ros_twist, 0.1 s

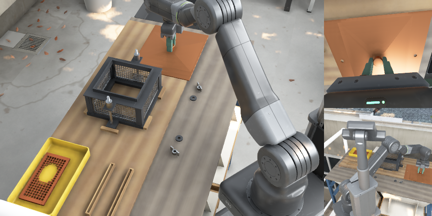R -35 -679 889, 0 0 -100, -79 -61 0, 27. Camera 689 357 1894, -37 -57 -73, -83 55 -1

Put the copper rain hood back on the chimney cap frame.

twist: {linear: {x: 0.003, y: 0.000, z: 0.089}, angular: {x: 0.00, y: 0.00, z: 0.00}}
gripper: {position: 0.000}
